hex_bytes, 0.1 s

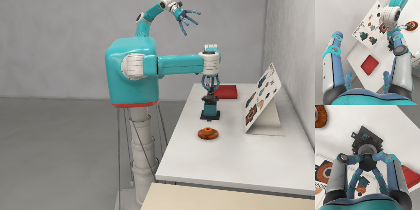R 262 534 1482, -1 100 1, 47 -1 88, 34, tips 0 -23 122, 24 0 122, 0 24 122, -23 0 122. L 193 198 1707, 67 59 -45, -49 -11 -86, 126, tips 0 73 123, 73 0 123, 0 -73 123, -73 0 123. Base. Camera 709, -3 38 92, 100 8 0

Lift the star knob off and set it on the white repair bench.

8037FB8047FF7FA7D2D99800800800800800800800800800800800800800800800800800800000800800800800800800800800800800800800800800800
